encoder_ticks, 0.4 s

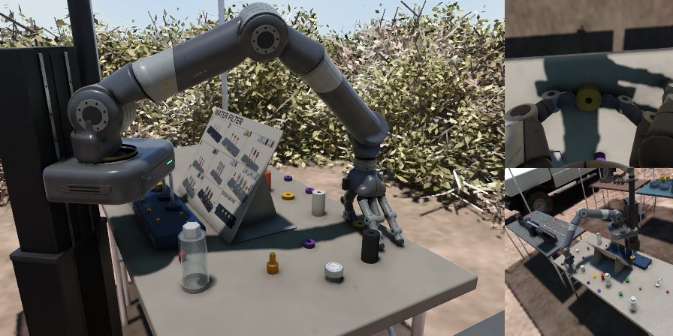R joints -9 60 21 79 -40 54 84, 660 242 4, 0 0 -100, 51 -86 0, 41, tips 0 -34 158, 30 124 157, 0 30 160, -30 124 157. Torso joints 853. Base. Camera 542 -820 518, -17 94 -31, 99 17 -2
1951,2733,2290,2944,1590,2658,2999,41,0,-34,158,30,124,157,0,30,160,-30,124,157,853,0,0,2048

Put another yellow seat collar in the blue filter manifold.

1952,2724,2290,2948,1592,2665,2994,20,0,-25,155,30,114,166,0,18,156,-30,113,166,853,0,0,2048
